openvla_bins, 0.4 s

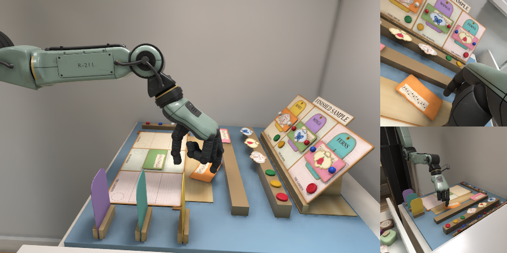R 14 88 626, -8 92 38, 95 19 -24, 48, tips 20 10 149, 19 102 150, 8 53 90, -13 48 80. Camera 378, 4 -93 -37

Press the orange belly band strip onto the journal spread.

131 140 131 128 128 128 107 128 128 128 128 128 128 128 128 128 128 128 128
